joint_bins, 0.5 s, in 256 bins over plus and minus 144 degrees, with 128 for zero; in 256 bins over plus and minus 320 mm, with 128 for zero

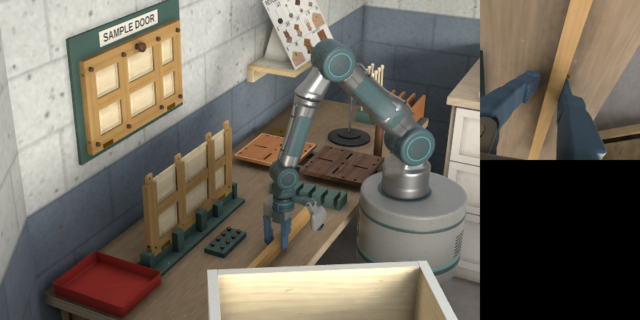R joints -44 37 126 0 17 -44, 335 298 23, 0 0 -100, -100 4 0, 36. Torso joints 136. Base. Camera -473 2214 1310, 40 -81 -43, -90 -45 0

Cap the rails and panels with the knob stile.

128 128 128 130 128 126 0 128 128 128 128
